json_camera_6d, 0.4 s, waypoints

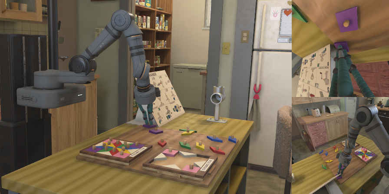R 17 122 1609, 13 82 56, -33 57 -75, 12. Base. Camera 1256, 3 -99 -17
{"arm": {"position": [0.017, 0.122, 1.609], "rotation": [0.937, 0.087, -0.339, -0.326, 0.571, -0.753], "gripper": 0.012}, "base": [0.000, 0.000, 0.000]}

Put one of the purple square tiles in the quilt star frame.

{"arm": {"position": [0.040, 0.102, 1.548], "rotation": [0.883, 0.104, -0.458, -0.433, 0.562, -0.705], "gripper": 0.000}, "base": [0.000, 0.000, 0.000]}
